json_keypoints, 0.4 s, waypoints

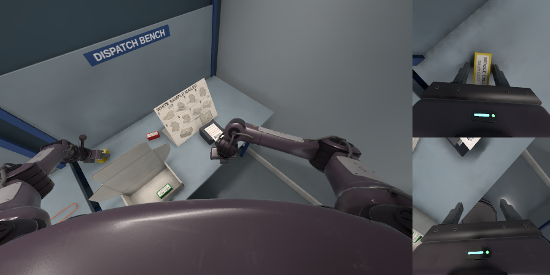R 410 -88 130, 21 -1 -98, -2 -100 0, 87. L 495 616 21, 37 0 -93, -1 -100 0, 53. Base. Camera 125 1 791, 53 -2 -85, -3 -100 0
{"right": {"points": [384.7, -87.1, 247.2, 411.2, -34.4, 129.8, 408.9, -141.1, 129.9]}, "left": {"points": [450.3, 616.6, 132.6, 494.8, 579.9, 21.3, 495.3, 652.5, 21.2]}, "base": [0.0, 0.0, 0.000]}

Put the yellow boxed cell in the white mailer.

{"right": {"points": [384.1, -87.6, 247.3, 410.7, -34.9, 130.0, 408.3, -141.6, 130.1]}, "left": {"points": [450.3, 616.4, 129.2, 495.0, 592.3, 17.8, 495.3, 640.8, 17.9]}}
